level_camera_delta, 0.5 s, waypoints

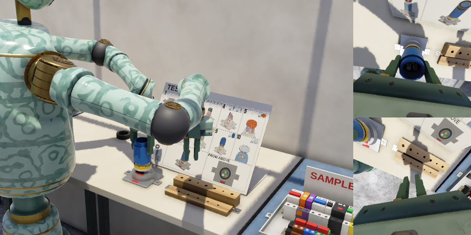R 54 592 1185, -1 100 0, 99 1 12, 17. L -102 635 1320, -1 100 0, 80 1 -59, 58. Base. Camera 748, 1 37 93, 100 -2 0

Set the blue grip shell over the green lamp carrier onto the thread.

R500500500 L500504500500500500491 B500500500
